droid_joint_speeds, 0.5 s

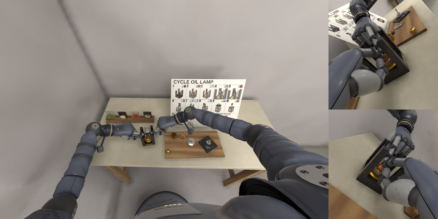R joints 39 36 -67 75 119 -47 -89, 485 -72 37, 2 38 -92, 5 92 39, 0, tips 33 78 94, 29 112 121, 5 40 64, -10 37 59, -22 38 55. L joints 20 14 -18 72 78 -78 -85, 487 71 37, 1 -38 -92, -1 92 -38, 0, tips 32 -78 95, 29 -110 121, 5 -40 64, -10 -38 59, -22 -37 55. Torso joints 843. Camera 123 -17 709, 61 -14 -78, -22 -97 0

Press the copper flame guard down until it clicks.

[-0.01, -0.03, 0.01, -0.06, 0.00, -0.01, -0.03, 1.00, 0.000, 0.000, 0.000, -0.002, -0.005, 0.002, 0.000, 0.000, 0.000, 0.000, 0.000, 0.000, 0.000, 0.000, 0.000, 0.01, -0.02, -0.01, -0.06, 0.00, 0.02, -0.04, 1.00, 0.000, 0.000, 0.000, 0.002, 0.000, 0.001, 0.000, 0.000, 0.000, 0.000, 0.000, 0.000, 0.000, 0.000, 0.000, 0.000]
